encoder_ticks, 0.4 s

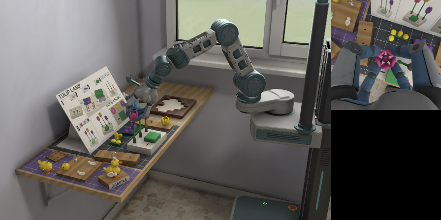R joints -37 6 21 102 12 28 148, 663 307 179, 50 8 -86, -48 -80 -36, 37, tips 0 -28 157, 27 0 157, 0 28 157, -28 0 157. Torso joints 584. Base. Camera 56 1842 967, 26 -87 -42, -96 -28 -2
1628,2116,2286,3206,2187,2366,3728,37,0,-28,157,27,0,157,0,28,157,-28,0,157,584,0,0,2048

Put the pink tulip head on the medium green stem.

1628,2116,2294,3213,2185,2350,3732,22,0,-21,154,19,1,154,-2,14,151,-16,1,151,584,0,0,2048
